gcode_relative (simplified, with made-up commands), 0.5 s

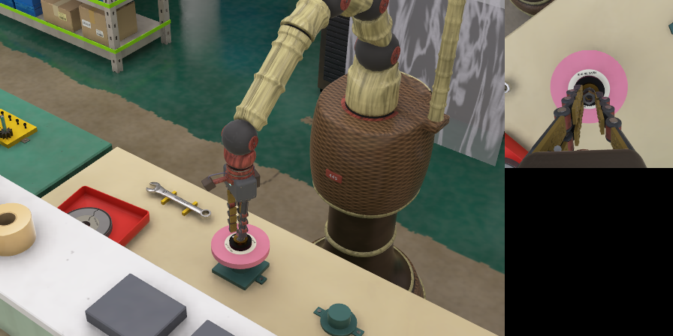R 703 71 150, 1 0 -100, 40 92 1, 18. Camera 1714 1014 1431, -59 -52 -62, -67 74 0

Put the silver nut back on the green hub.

G91 G1 X-0.2 Y0.0 Z-8.1 A0.0 B0.0 C0.0 S14.1
